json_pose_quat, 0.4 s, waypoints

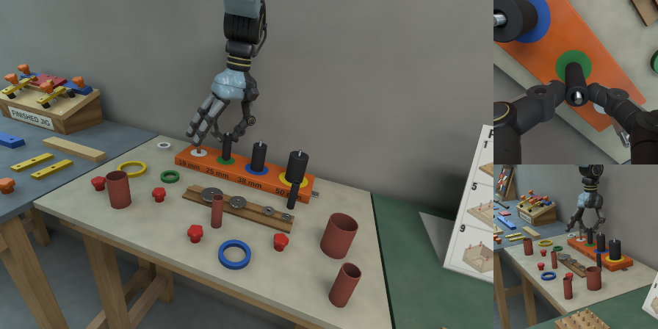R 687 -291 112, -4 5 -100, -52 85 7, 19, tips 0 -21 175, 30 100 175, 0 21 178, -30 99 175. Camera 49 -370 384, 87 2 -49, 9 -99 12
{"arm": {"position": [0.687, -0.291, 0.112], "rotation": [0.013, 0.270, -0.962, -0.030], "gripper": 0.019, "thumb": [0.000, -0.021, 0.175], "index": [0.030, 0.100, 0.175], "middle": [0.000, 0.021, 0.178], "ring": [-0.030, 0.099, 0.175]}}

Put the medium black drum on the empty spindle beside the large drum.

{"arm": {"position": [0.687, -0.292, 0.104], "rotation": [0.012, 0.270, -0.962, -0.029], "gripper": 0.024, "thumb": [0.000, -0.025, 0.175], "index": [0.030, 0.099, 0.175], "middle": [0.000, 0.024, 0.178]}}
